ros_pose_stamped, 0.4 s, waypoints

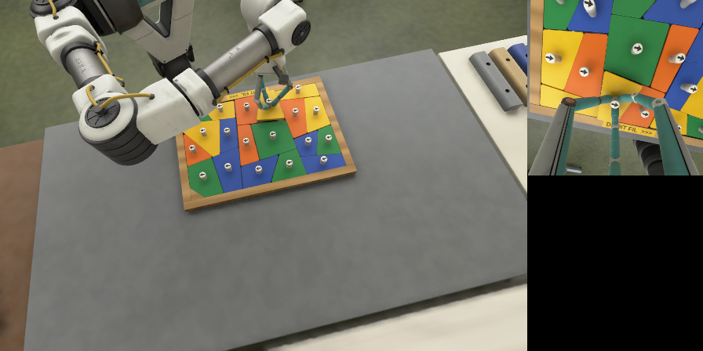R 393 132 40, 2 -1 -100, -62 -78 -1, 10, tips 0 -11 199, 10 6 198, -9 5 199. Base. Camera 807 -151 700, -33 19 -92, 58 82 -4
pose: {position: {x: 0.3934, y: 0.1319, z: 0.0397}, orientation: {x: 0.943, y: -0.331, z: 0.013, w: 0.001}}
gripper: {position: 0.0098}
thumb: {thumb_x: 0.0000, thumb_y: -0.0113, thumb_z: 0.1992}
index: {index_x: 0.0101, index_y: 0.0059, index_z: 0.1985}
middle: {middle_x: -0.0094, middle_y: 0.0055, middle_z: 0.1989}
base: {forward: 0.0000, left: 0.0000, turn_left: 0.000}

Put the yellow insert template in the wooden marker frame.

pose: {position: {x: 0.3941, y: 0.1318, z: 0.0312}, orientation: {x: 0.943, y: -0.333, z: 0.014, w: 0.000}}
gripper: {position: 0.0000}
thumb: {thumb_x: 0.0000, thumb_y: -0.0063, thumb_z: 0.1978}
index: {index_x: 0.0029, index_y: 0.0010, index_z: 0.1956}
middle: {middle_x: -0.0027, middle_y: 0.0018, middle_z: 0.1969}
